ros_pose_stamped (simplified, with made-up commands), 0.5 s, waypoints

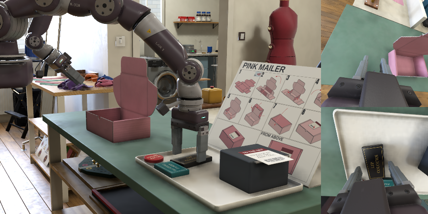R 486 -494 32, 0 1 -100, 29 -96 -1, 79. L 361 159 168, 72 -7 -69, 5 -99 15, 36. Base. Camera -55 -1428 357, 43 88 -18, 90 -44 0
right_pose: {position: {x: 0.4857, y: -0.4938, z: 0.0324}, orientation: {x: -0.989, y: -0.149, z: 0.001, w: 0.005}}
right_gripper: {position: 0.0790}
left_pose: {position: {x: 0.3609, y: 0.1592, z: 0.1682}, orientation: {x: 0.917, y: 0.051, z: 0.392, w: 0.060}}
left_gripper: {position: 0.0365}
base: {forward: 0.0000, left: 0.0000, turn_left: 0.000}

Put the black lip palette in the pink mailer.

right_pose: {position: {x: 0.4858, y: -0.4955, z: 0.0200}, orientation: {x: -0.989, y: -0.149, z: 0.000, w: 0.001}}
right_gripper: {position: 0.0390}
left_pose: {position: {x: 0.3610, y: 0.1592, z: 0.1681}, orientation: {x: 0.917, y: 0.051, z: 0.392, w: 0.061}}
base: {forward: 0.0001, left: 0.0001, turn_left: 0.000}
